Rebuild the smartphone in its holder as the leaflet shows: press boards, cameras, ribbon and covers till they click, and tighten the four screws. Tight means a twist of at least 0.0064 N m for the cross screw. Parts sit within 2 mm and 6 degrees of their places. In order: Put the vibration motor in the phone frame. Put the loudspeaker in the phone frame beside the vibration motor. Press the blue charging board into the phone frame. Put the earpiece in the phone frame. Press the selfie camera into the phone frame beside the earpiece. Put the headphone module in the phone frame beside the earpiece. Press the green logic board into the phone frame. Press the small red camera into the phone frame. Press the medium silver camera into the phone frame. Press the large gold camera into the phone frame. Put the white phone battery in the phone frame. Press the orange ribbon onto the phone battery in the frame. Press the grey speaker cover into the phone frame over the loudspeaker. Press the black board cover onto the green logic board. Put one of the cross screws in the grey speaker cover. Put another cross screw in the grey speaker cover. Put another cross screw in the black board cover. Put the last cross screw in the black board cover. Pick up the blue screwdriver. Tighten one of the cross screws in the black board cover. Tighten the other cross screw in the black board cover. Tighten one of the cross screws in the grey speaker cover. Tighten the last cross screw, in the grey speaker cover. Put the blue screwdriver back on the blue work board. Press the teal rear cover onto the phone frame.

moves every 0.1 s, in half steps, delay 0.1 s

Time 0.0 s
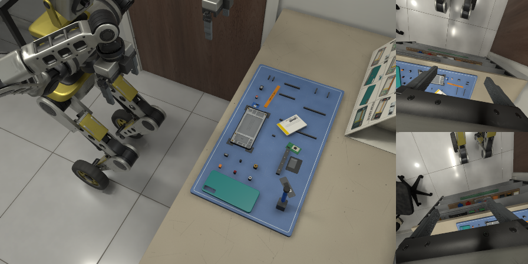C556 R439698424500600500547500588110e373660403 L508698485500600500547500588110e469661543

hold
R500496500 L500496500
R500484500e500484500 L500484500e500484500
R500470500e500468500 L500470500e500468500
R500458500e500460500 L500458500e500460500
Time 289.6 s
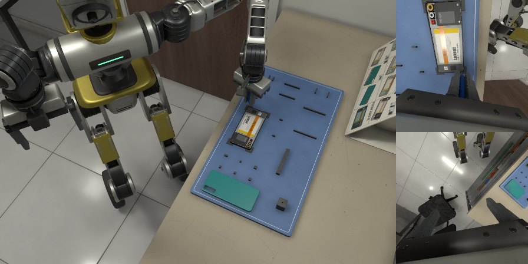C556 R413668365500600500592500540110e348630390 L533747447500600500419500559012e537683518

L500500500500386500500
L500500500500386500500e500506500
L500500500500384500500
L500498500500384500500
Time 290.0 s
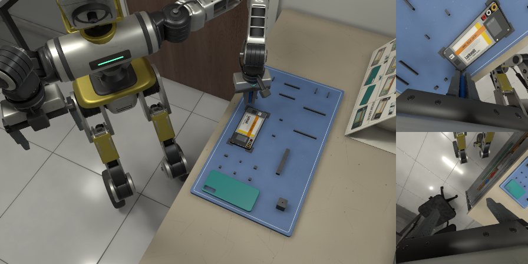C556 R413668365500600500592500540110e348631390 L533747447500600500403500476012e537683518

L500500500500386500500
L500500500500386500500
L500500500500384500500e500504498
L500500500500384500500
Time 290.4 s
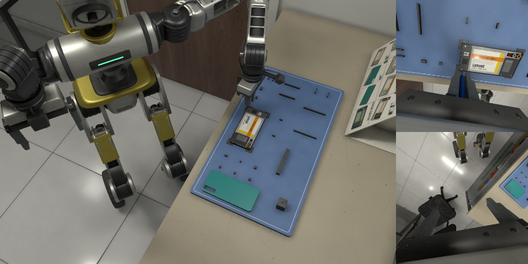C556 R413668365500600500592500540110e348631390 L533747447500600500457500410012e537682518

L500500500500386500500
L500500502502386500500
L500500502502384500500e502506500
L500500500500392500500
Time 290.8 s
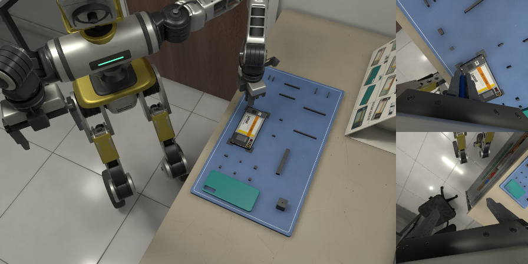C556 R413668365500600500592500540110e348631390 L533747447500600500543500410012e537682518

L500504498500434500500
L500510500500486500500
L500508500500546500500
L500506500500594500500
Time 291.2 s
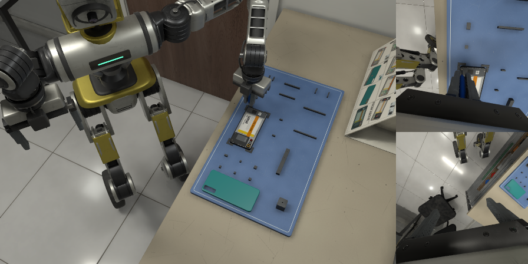C556 R413668365500600500592500540110e348630390 L533748447500600500581500441012e537683518

L500506500500614500500
L500506500500616500500e500504500
L500506500500616500500
L500506500500618500500
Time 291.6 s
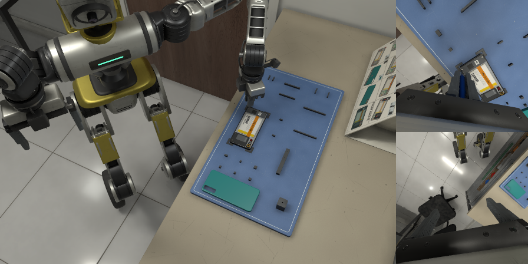C556 R413668365500600500592500540110e348631390 L533748447500600500516500401012e537683518

L500506500500618500500
L500506500500616500500
L500506500500616500500e500502498
L500506498500616502500
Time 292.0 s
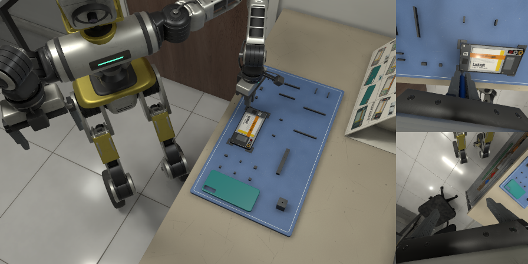C556 R413668365500600500592500540110e348631390 L533748447500600500434500425012e537682518

L500506498500616502500
L498506500500616500500
L498506500500616500500e501504504
L498506500500616502500
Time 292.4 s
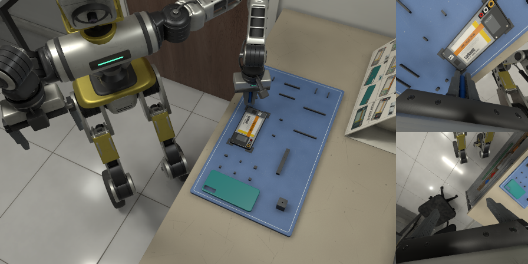C556 R413668365500600500592500540110e348631390 L533748447500600500400500504012e538682518

L498506498500618502500
L498506500500618502500
L498506500500616502500
L498506500500616502500e500504502
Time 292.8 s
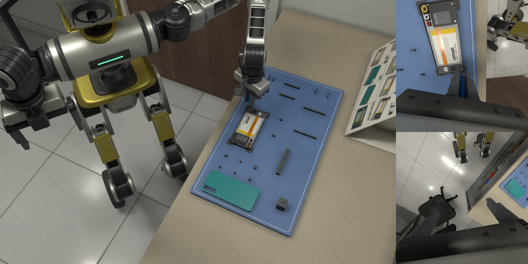C556 R413668365500600500592500540110e348630390 L533748447500600500440500580012e538682518

L498506500500616502500
L498506500500616502500
L498506500500616502500
L498506500500616500500
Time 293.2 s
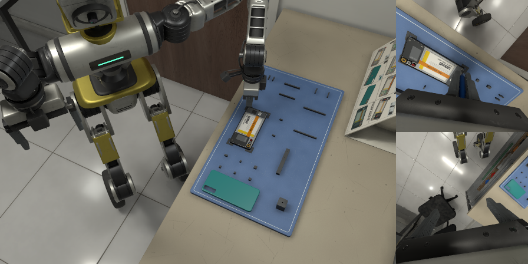C556 R413668365500600500592500540110e348631390 L533748447500600500524500597012e537682518

L500506500500616500500e500502498
L500506500500608502500
L500506500500568502500
hold
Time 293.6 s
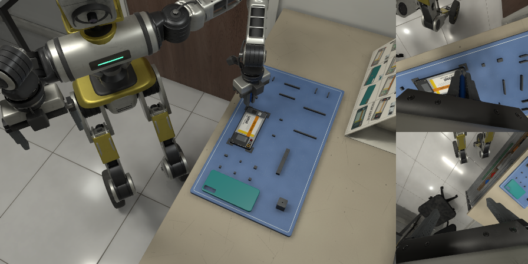C556 R413668365500600500592500540110e348631390 L533748447500600500589500545012e537682518

hold
hold
L500500500
L500496500500492500500
L500496498500452500500
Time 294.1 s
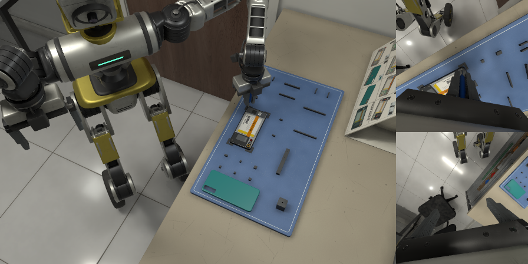C556 R413668365500600500592500540110e348631390 L533748447500600500593500536012e537682518

L500496498500408500500e502506502
L500500500500388500500
L500500500500384500500
L498500500500384500500
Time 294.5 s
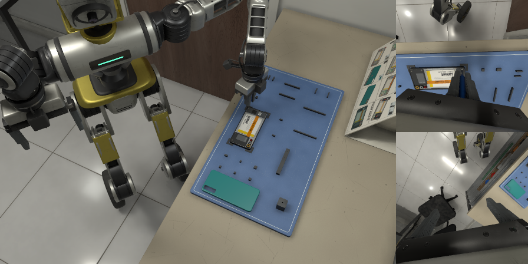C556 R413668365500600500592500540110e348630390 L533747447500600500558500582012e537682518

L500500500500386500500
L500500500500386500500e500502500
L500500498498384500500
L500500498498386500500
